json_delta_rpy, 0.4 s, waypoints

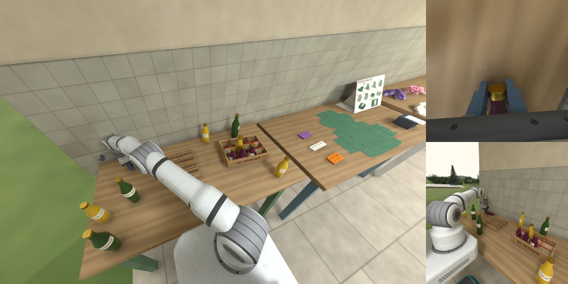R 692 406 17, 0 0 -100, 96 28 0, 26. Base. Camera -1 119 769, 65 -27 -71, -39 -92 0

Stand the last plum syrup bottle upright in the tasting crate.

{"arm": {"position": {"x": 0.3, "y": 0.1, "z": 1.7}, "rotation": {"roll": 0.0, "pitch": 0.0, "yaw": -1.6}, "grip": 0.00}, "base": {"forward": 0.3, "left": 0.0, "turn_left": -0.1}}
